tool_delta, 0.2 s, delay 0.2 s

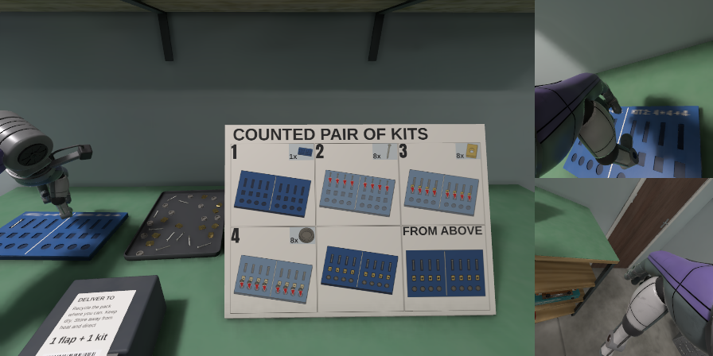R 425 131 -230, 12 98 12, 69 -17 70, 96, tips 15 -12 123, 21 106 124, 4 106 125, -13 107 122. L -436 310 465, -3 100 3, 58 4 -81, 22, tips 17 -21 106, 17 -72 108, 6 -44 74, -10 -40 66. Base. Head 45 27. Camera 370, 0 45 89, 100 0 0

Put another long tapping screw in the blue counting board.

Rt500500500i500500500m500500500r500500500 L577563497499504573499t500500500i501501500m500500500r500500499
